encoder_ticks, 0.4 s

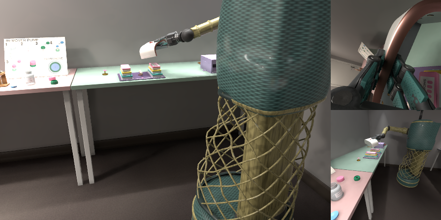R joints 100 35 67 110 -2 36 5, 858 66 1028, 78 58 -23, -9 -26 -96, 16. Torso joints 630. Base. Camera -811 949 1233, 81 -46 -36, -49 -87 -1
3182,2445,2809,3300,2025,2454,2106,16,630,0,0,2048

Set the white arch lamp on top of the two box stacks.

3124,2336,2850,3307,2020,2768,2143,7,630,0,0,2048
